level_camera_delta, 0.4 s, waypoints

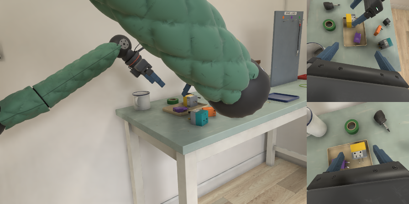R 166 224 1007, -36 78 52, 82 0 57, 88. L 2 148 906, 62 75 21, 33 -1 -94, 110. Camera 1100, -2 25 97, 100 8 0

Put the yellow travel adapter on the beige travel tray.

R528429460500500500522 L500500500
